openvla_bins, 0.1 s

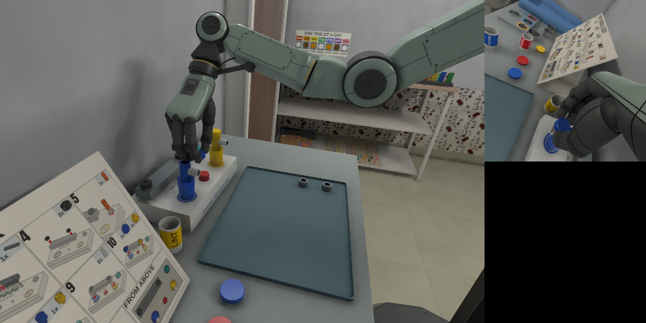R -98 -24 659, 3 85 52, -48 47 -74, 21, tips 20 37 148, 31 77 149, 8 77 149, -13 52 68. Base. Camera 1291, 4 -87 -49

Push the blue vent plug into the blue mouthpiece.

120 126 129 130 129 127 13 128 128 128 128 128 128 128 128 128 128 128 128 128 128 128
